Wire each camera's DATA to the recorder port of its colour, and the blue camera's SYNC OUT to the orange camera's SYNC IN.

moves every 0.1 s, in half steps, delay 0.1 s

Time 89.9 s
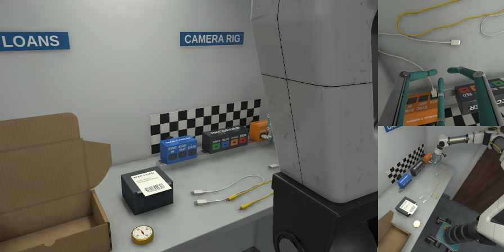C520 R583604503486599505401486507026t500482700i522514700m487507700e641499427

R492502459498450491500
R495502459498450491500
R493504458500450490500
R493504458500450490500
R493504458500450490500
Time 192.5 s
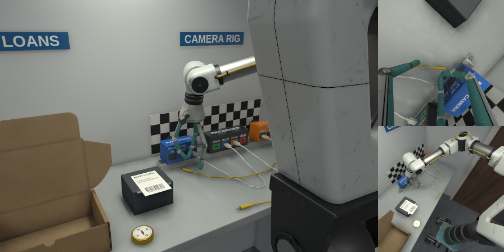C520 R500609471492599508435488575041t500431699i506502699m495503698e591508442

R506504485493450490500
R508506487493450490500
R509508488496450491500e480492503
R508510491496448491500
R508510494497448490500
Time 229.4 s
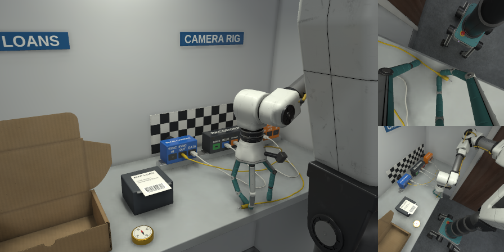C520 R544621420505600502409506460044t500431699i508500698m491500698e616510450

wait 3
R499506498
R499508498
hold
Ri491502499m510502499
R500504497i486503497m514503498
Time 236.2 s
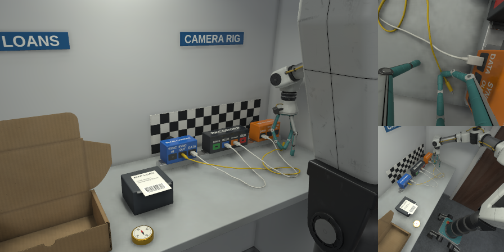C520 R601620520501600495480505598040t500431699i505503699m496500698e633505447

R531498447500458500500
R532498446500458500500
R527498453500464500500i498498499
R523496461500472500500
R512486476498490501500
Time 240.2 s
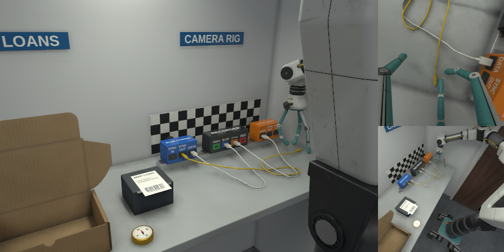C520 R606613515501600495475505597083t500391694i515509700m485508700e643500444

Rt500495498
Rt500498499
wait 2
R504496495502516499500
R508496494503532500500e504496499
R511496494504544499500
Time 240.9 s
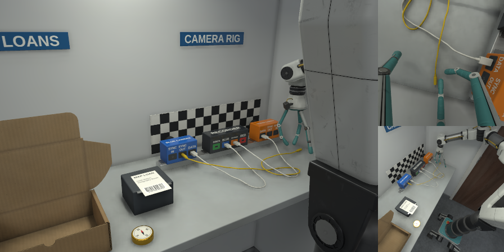C520 R606613515501600495478505598088t500383691i515509700m485508700e643500443

R511496494506550501500
R509498496506550501500
R511498494504552499500
R511498494504552499500
R509496496504552499500
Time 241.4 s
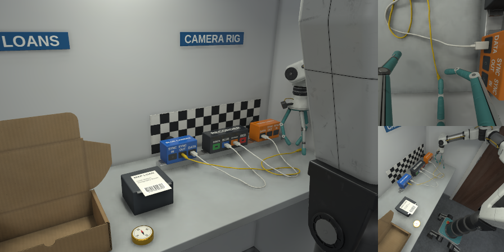C520 R609613515500600498512502599088t500383691i515509700m485508700e647499442

R509496496504552499500
R509496496504550499500
R511498494504550499500e506496498
R509498496503552498500
R509498496503552498500
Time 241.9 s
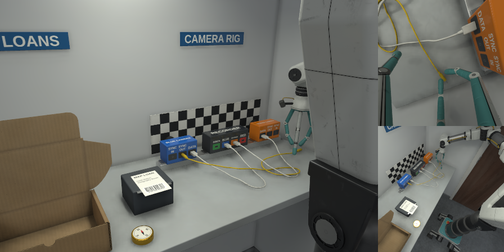C520 R611613515500600501546499589088t500383691i515509700m485508700e649498441

R506500495503550498500
R508512494503544498500
R508524494503536498500
R506532495
R502532496502512499500
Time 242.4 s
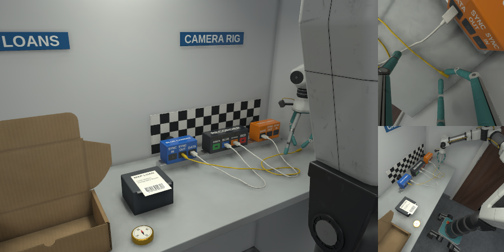C520 R613616515502600502571497571088t500383691i515509700m485508700e649499441

R500522497
hold
R500502497
hold
hold
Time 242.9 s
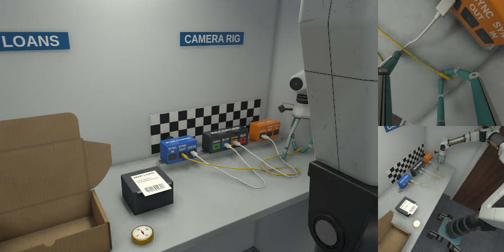C520 R613620515503600502573497568088t500383691i515509700m485508700e648501441

hold
R497496500
hold
hold
hold
R498496497
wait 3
Ri492496500m508496500
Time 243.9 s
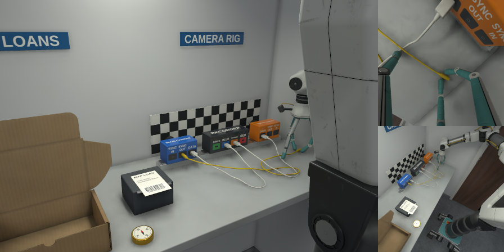C520 R613620515503600502573496568088t500383691i515509700m485508700e648501441

hold
hold
Ri496498499m504498499
Ri494497498m506498498
Ri492496497m508498497
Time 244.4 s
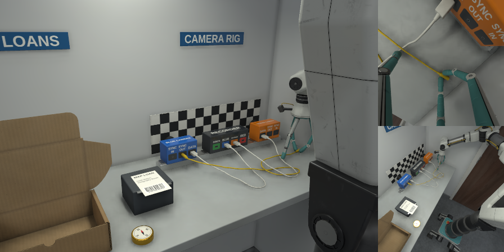C520 R613620515503600502573496568079t500383691i510505700m490505700e648501441

Ri490496496m510498497
Ri488497495m511498496
Ri487498495m512498496
hold
hold
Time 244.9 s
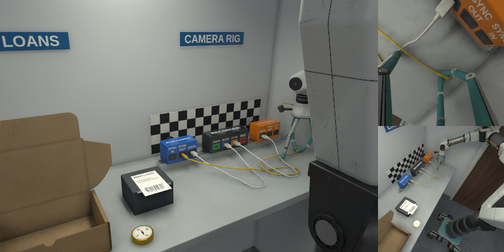C520 R613620515503600502573496568077t500383691i508503699m491504700e648501441

R500500497
R500502497
R498504497
R499506496
Ri499502501m502501500
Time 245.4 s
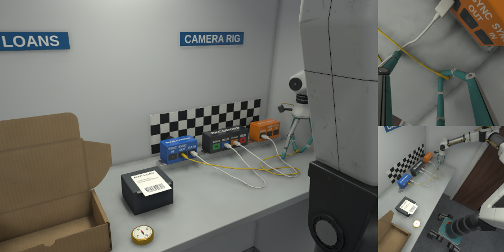C520 R613620515503600503573496568077t500383691i508503699m491504700e647501441

Ri499504502m504502500
Ri498505502m506502499
Ri495505501m508502499
Ri493505500m510502498
Ri491505499m511501498
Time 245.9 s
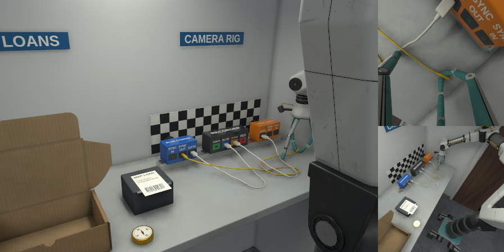C520 R612620515502600503573496568079t500383691i509505701m491506700e647501441

Ri484499495m518495494
Ri479496492m522493492
Ri476494491m523492491
Ri476495491m523493491
Ri475496490m524494490
Ri474498490m525496490
hold
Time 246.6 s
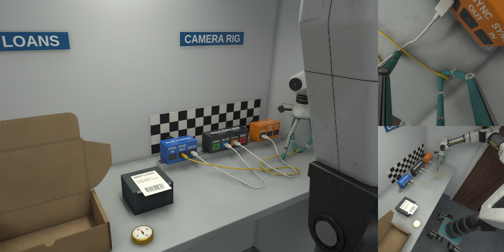C520 R613620515503600503573496568077t500383691i508503700m492503699e647501441

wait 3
R499508496
R499510496
hold
R498510494
hold
hold
R499494496
R499478496500498500500
R498468497500486500500
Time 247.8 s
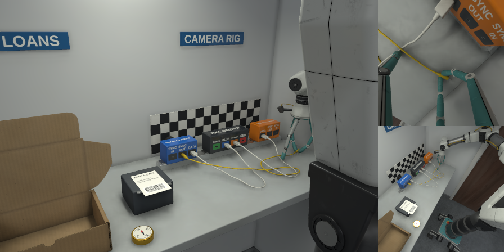C520 R613620515503600503573496568077t500383691i508503699m491503699e647501441

R496460501500470500500e504482499
R494462502500458500500
R492468503500454500500
R492476503500452500500
R491478504500452500500
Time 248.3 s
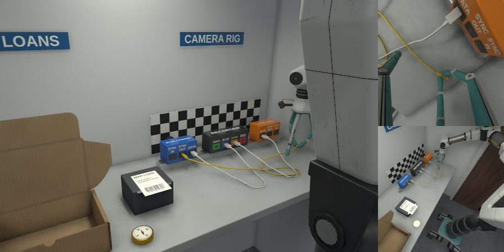C520 R612614516502600503556496583076t500383691i507503699m491503699e649498441

R490480507500450500500
R489480508500450500500
R487482510500450500500
R487482510500450500500
R487484510500452500500e481500512
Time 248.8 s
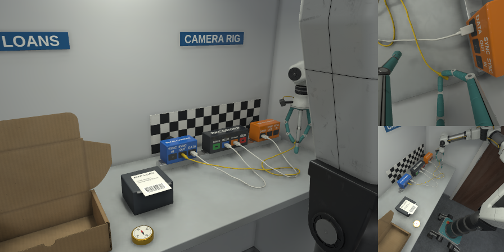C520 R610611518501600503525496597076t500383691i507504699m491503699e648498441

R488486511500452500500e482496509
R488486511500452500500
R488488511502450499500
R487486512502450499500
R487488512502450499500
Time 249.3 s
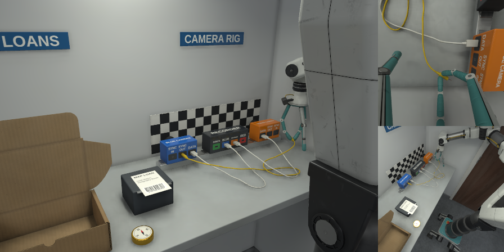C520 R608609521500600504492496600076t500383691i507504699m491503699e645497443

R487490512500452500500
R487492512500452500500
R485494516500452500500
R483496518500454500500
R482498523500466500500
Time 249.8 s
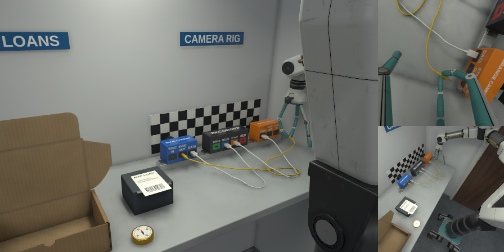C520 R605608524498600503459496591076t500383691i507504699m491503699e642499444

R482500523
R486500518
hold
hold
hold
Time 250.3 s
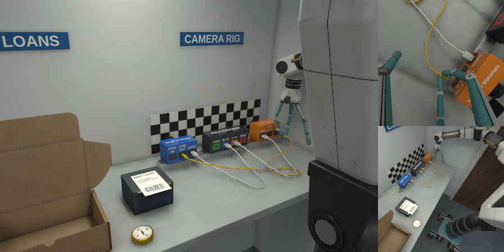C520 R602608529498600503449496586076t500383691i507504699m491503699e637500446

hold
R496498501504492502500
R494498505507486502500e495502504
R494498505507486502500
hold
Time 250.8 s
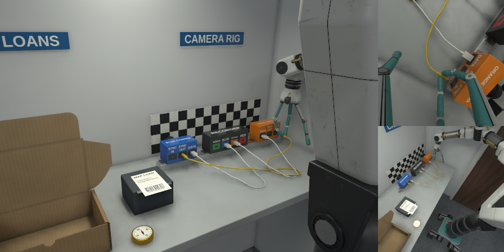C520 R602609530497600505445494583076t500383691i507504699m491503699e637500446

hold
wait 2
R496496498
R496496501
R494496502
R495496504
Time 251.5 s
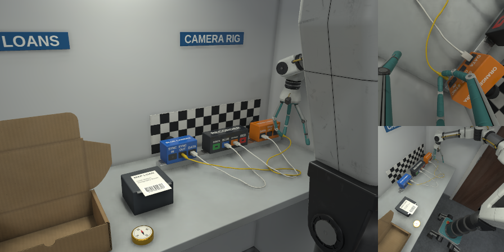C520 R601609530496600506443493582076t500383691i507504699m491503699e636500446

R494496505
R494496505
hold
hold
hold
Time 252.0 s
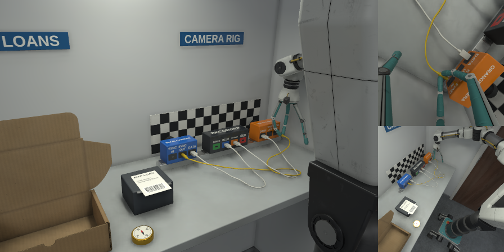C520 R600609532496600506443493582076t500383691i507503699m491502699e634500447

hold
R497496500504500502500
R497494500505500504500
R497494500508500504500
R496494501508500504500
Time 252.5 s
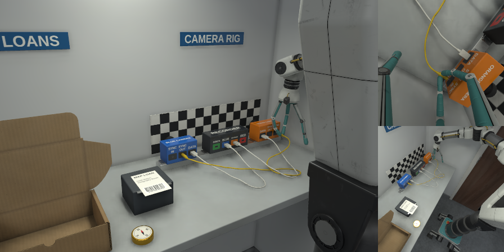C520 R600609532495600508444491582076t500383691i508503699m492501699e636500446

R496496501509500506500
R497494502509500506500
R497494502509500506500
R494494502509500506500
hold
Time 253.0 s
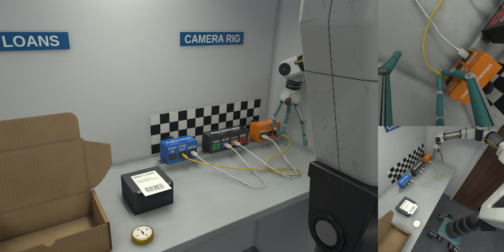C520 R600608533492599513444485581075t500383691i508501699m492500699e640500445

hold
hold
hold
R495496504
R494496505504500502500
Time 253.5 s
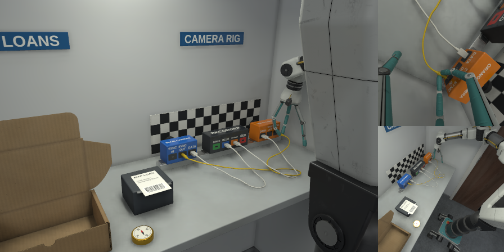C520 R600608533491599514444483581075t500383691i508500699m492499698e641500444

hold
R492494506
R492494506504500502500
R494496505504500502500
hold
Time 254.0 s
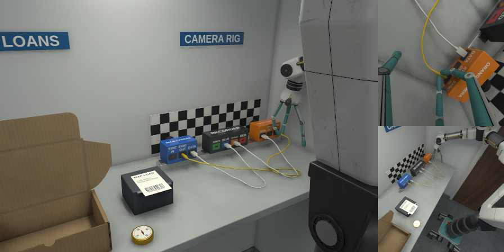C520 R599608534491598516444482581076t500383691i508499699m493498698e641500444

hold
hold
R494494499
R498494497
R501496494
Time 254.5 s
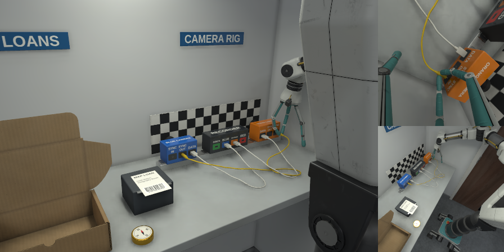C520 R599608534490598516444481581076t500383691i508499699m492498698e642500444

R504496492
hold
R502496493
hold
hold
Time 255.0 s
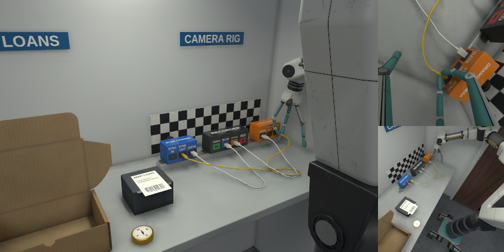C520 R600608533490598517444480581075t500383691i508502699m492501699e643500443

hold
Rt500514506i510506500m491505500
Ri511506499m489506499
Rt500514506
Rt500511503i505503500m494503500
Rt500509502i498501501m502501501
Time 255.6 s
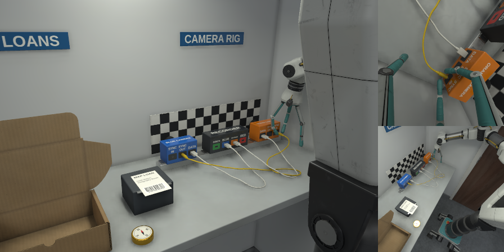C520 R600608533490598517444480581079t500401698i518508698m482507698e644500443

Rt500508501i496500501m504501501
Rt500509501i496499501m504500501
Rt500509501
Rt500510500
Rt500510500i499500500m501501500
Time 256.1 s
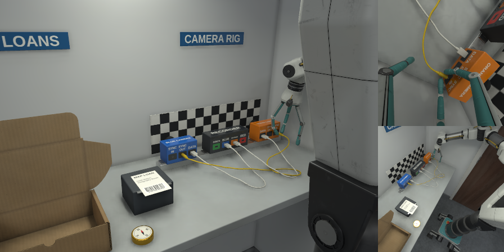C520 R600608533490598517444480581064t500417700i514507700m486507699e644500443

Rt500510500
Rt500510500
hold
hold
R503500490501504502500
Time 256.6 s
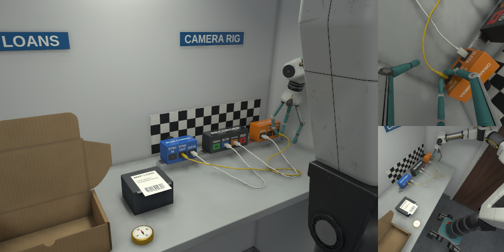C520 R600608533490598517444480581054t500430700i514507700m487508699e644500443

R507504482502508503500
R509508478504510505500
R509506478504510505500
R505504484
R502500489501504502500
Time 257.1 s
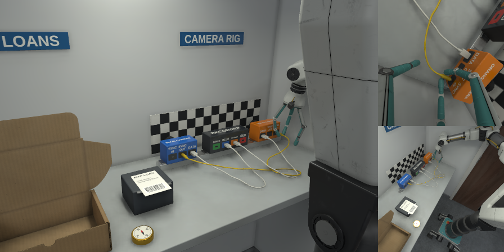C520 R601610530488597519450478583054t500430700i514507700m487508699e648500441

hold
hold
hold
Ri489494498m511494499
Ri487493497m513492497
Ri489494497m512493497
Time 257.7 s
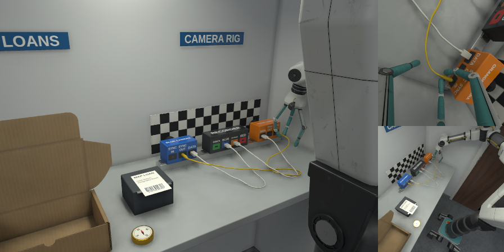C520 R601610530488597519450477584048t500430700i510504699m490506699e649500441

Ri484493494m517491493
Ri478492490m522491490
Ri477493490m523493490
Ri476495490m524495490
Ri475497489m524497489
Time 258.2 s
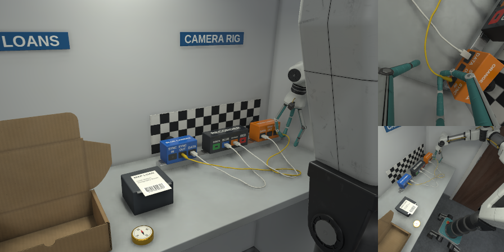C520 R601611530488597519450477584038t500430700i504499697m497499697e648500441

Ri474499489m524499489
hold
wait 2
Ri496500499m502501500
Ri494499497m502502499
R499488498i491499496m504502499
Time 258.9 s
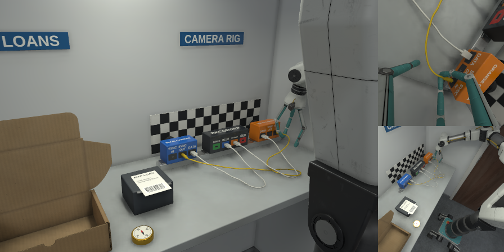C520 R601611530488597519450477584038t500430700i504500697m497500697e649500441

Ri488499494m508502497
Ri485499493m511502496
Ri482500492m514501495
R498490497
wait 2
Ri513508502m487508502
Ri514508502m486508502
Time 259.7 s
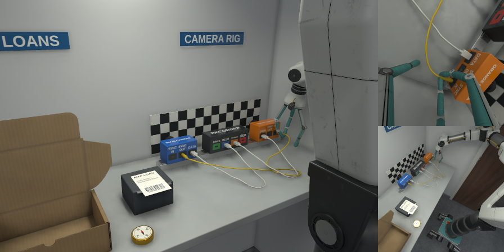C520 R601610530488597519450478584039t500430700i504501696m496501697e649500441

Ri514509502m486509502
R499496496i514509502m490506501
Ri502502501m500501501
Ri496498501m504498501
Ri492496500m506497500
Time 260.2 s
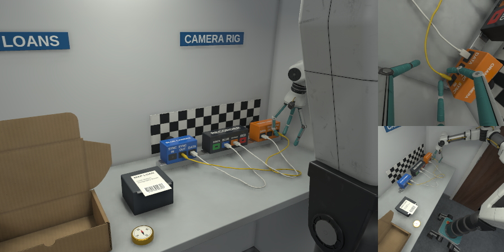C520 R601609530488597520450477584061t500430700i519510699m483509700e649500441

hold
hold
Ri499500500m501500500
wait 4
R499500496
hold
R499500496
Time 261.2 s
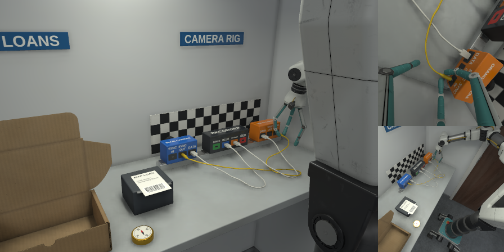C520 R601610530488597519450477584054t500430700i514508699m487508699e649500441

hold
hold
R499494496
R498492494
hold
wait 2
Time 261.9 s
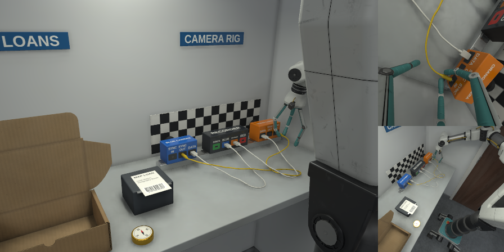C520 R601610530488597519450477584054t500430700i514508699m487508699e649500441

hold
Ri487492497m513493497
hold
Ri488493497m512493497
Ri485494495m515494495
Ri480493492m519493492
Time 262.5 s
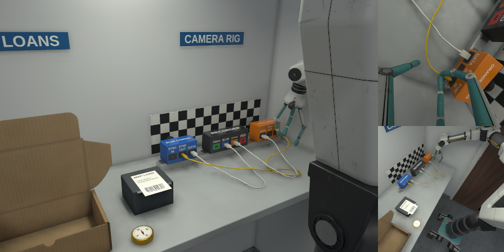C520 R601609530488597520450477584042t500430700i506500698m494500698e649500441

R499498496i477494490m522494490
Ri476496490m524496490
Ri475498490m526498490
Ri474500489m527501489
hold
hold
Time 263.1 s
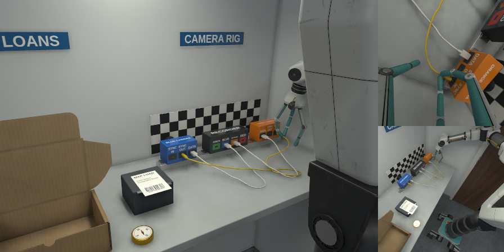C520 R601610530488597519450477584042t500430700i506502698m494502698e649500441

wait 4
R496496498
hold
hold
R497494502
R496494505
R494492509
R493492510e483496508
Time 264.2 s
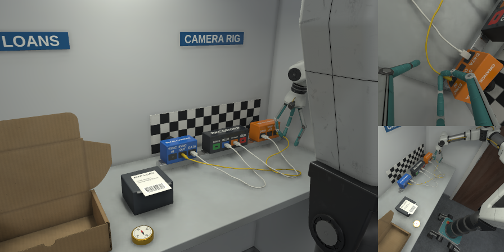C520 R601610530489598519450478584041t500430700i506501698m494501698e648500441

R490492513
R488492514i492500498m507500498
R486492515i487502496m512501496
R485492514i481505495m516504495
Ri478507494m520508494
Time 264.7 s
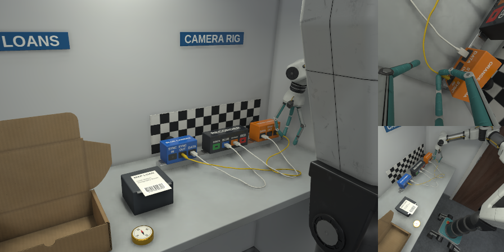C520 R601609532489598519450478584044t500430700i506494697m494495696e645499442

Ri477506493m522507494
Ri476505492m524506493
R489494508
hold
R490494507
